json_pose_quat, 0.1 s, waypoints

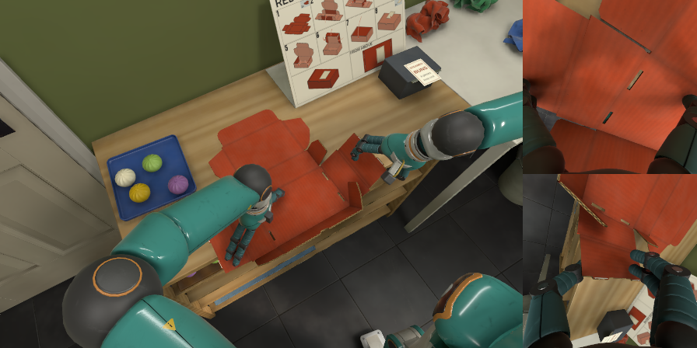R 479 -73 901, 40 16 -90, 73 54 42, 56, tips 0 -38 145, 12 36 147, -12 35 147. L 469 219 797, 0 1 -100, 55 -84 -1, 126, tips 0 102 125, 12 -103 128, -12 -103 128. Base. Camera 217 269 1531, 46 -13 -88, -36 -93 -5
{"right": {"position": [0.479, -0.073, 0.901], "rotation": [0.144, 0.450, 0.866, 0.167], "gripper": 0.056, "thumb": [0.000, -0.038, 0.145], "index": [0.012, 0.036, 0.147], "middle": [-0.012, 0.035, 0.147]}, "left": {"position": [0.469, 0.219, 0.797], "rotation": [0.004, -0.958, -0.286, -0.002], "gripper": 0.126, "thumb": [0.000, 0.102, 0.125], "index": [0.012, -0.103, 0.128], "middle": [-0.012, -0.103, 0.128]}, "base": [0.000, 0.000, 0.000]}

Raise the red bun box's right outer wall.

{"right": {"position": [0.474, -0.038, 0.918], "rotation": [0.135, 0.388, 0.902, 0.129], "gripper": 0.055, "thumb": [0.000, -0.035, 0.145]}, "left": {"position": [0.467, 0.219, 0.788], "rotation": [-0.001, -0.959, -0.285, -0.005], "thumb": [0.000, 0.099, 0.128], "index": [0.012, -0.100, 0.131], "middle": [-0.012, -0.097, 0.132]}, "base": [0.000, 0.001, -0.001]}
